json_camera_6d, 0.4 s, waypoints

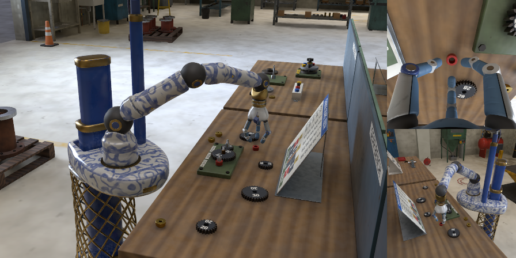R 273 41 1895, -1 93 36, -73 -25 64, 43, tips 0 -30 147, 26 15 146, -25 15 146. Base. Camera 1648, 1 -93 -37
{"arm": {"position": [0.273, 0.041, 1.895], "rotation": [-0.685, 0.253, -0.683, -0.729, -0.253, 0.637], "gripper": 0.043, "thumb": [0.000, -0.030, 0.147], "index": [0.026, 0.015, 0.146], "middle": [-0.025, 0.015, 0.146]}, "base": [0.000, 0.000, 0.000]}

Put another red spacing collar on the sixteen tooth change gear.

{"arm": {"position": [0.272, 0.051, 1.899], "rotation": [-0.685, 0.254, -0.683, -0.728, -0.252, 0.637], "gripper": 0.043, "thumb": [0.000, -0.030, 0.147], "index": [0.026, 0.015, 0.146], "middle": [-0.026, 0.015, 0.147]}, "base": [0.000, 0.000, 0.000]}
